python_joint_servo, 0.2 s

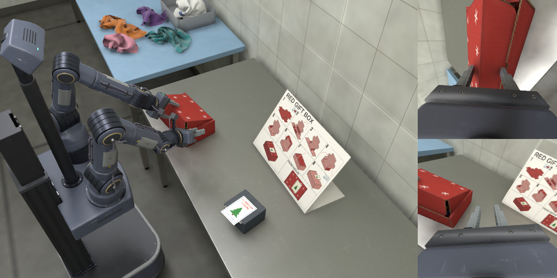R joints -9 6 -15 137 -13 -28 -34, 481 -215 956, 90 16 -41, 31 -89 34, 30. L joints -76 44 -51 116 -53 10 -5, 490 12 901, 70 0 -72, -72 0 -70, 60. Torso joints 423. Base. Camera -131 -1206 2127, 38 57 -72, 81 -58 -3
right.servo_j([-0.157, 0.104, -0.256, 2.398, -0.229, -0.482, -0.589])
right.gripper.move(0.030)
left.servo_j([-1.330, 0.775, -0.885, 2.031, -0.927, 0.174, -0.079])
left.gripper.move(0.060)
torso.move(0.423)
base.move(0.000, 0.000, 0.000)

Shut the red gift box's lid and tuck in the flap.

right.servo_j([-0.162, 0.107, -0.259, 2.400, -0.217, -0.486, -0.606])
left.servo_j([-1.304, 0.762, -0.851, 2.018, -0.921, 0.203, -0.101])
